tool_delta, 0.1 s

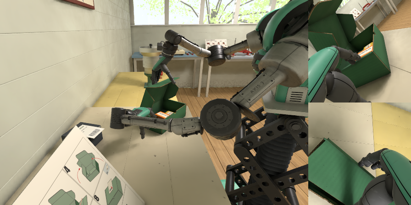R 42 258 834, 26 95 -16, -80 31 51, 96, tips 15 -12 123, 20 96 126, 4 106 126, -13 107 122, -28 104 102. L -33 407 680, 19 89 42, -41 46 -79, 96, tips 16 10 124, 24 -104 125, 6 -104 125, -10 -40 66, -22 -39 60. Base. Camera 470, -1 40 92, 100 1 0

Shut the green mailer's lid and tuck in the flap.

R501502500500500500500t500500500i500497501r500500500l500500500 L502509513494502499488t500500501i499502501m499527501r500500500l500500500 B500500500
